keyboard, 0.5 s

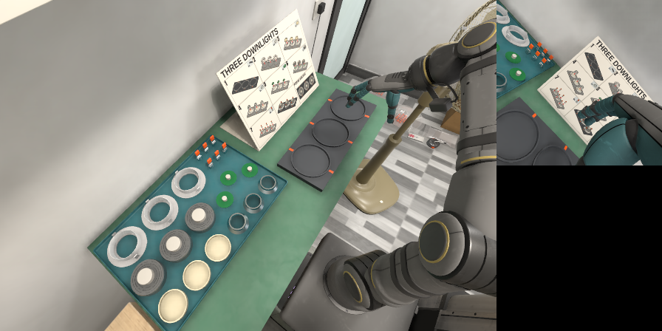R 269 421 392, 0 100 0, -80 0 60, 81, tips 13 -10 103, 20 89 104, 5 90 105. Base. Camera 688, -4 86 51, 100 5 0

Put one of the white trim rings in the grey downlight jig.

> a34 f13 s16
